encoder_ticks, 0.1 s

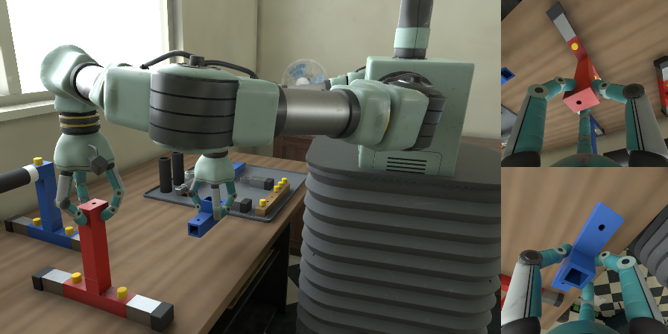R joints 82 -3 -88 92 -137 114 65, 419 113 893, 3 -1 -100, -99 13 -3, 22, tips 0 -29 146, 5 13 140, -6 13 140. L joints 99 50 -95 82 -122 113 76, 556 360 988, 1 0 -100, 14 99 0, 29, tips 0 21 144, 20 -11 145, -21 -12 145. Torso joints 352. Base. Camera 132 866 1280, 24 -92 -32, -96 -26 2
2979,2013,1044,3094,485,3342,2784,22,0,-29,146,5,13,140,-6,13,140,3173,2616,969,2977,661,3330,2918,29,0,21,144,20,-11,145,-21,-12,145,352,0,0,2048

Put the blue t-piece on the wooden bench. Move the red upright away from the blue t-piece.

2918,1969,1018,3021,443,3298,2829,7,0,4,129,-14,-8,120,14,-8,120,3176,2615,968,2978,660,3333,2918,14,0,-4,130,-17,6,118,17,7,116,352,0,0,2048
